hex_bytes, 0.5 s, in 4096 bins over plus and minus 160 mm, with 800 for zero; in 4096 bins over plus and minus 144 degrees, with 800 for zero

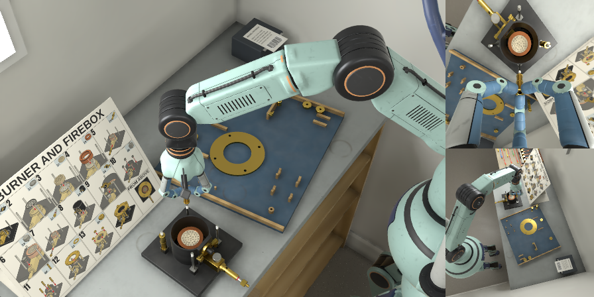R -87 1063 731, 1 100 -1, -92 1 39, 7, tips 0 -12 132, 10 5 132, -10 6 132. Base. Camera 1229, 0 78 62, 100 0 0

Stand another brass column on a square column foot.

7F78058797FC809800FFF800800800800800800800800800800800800
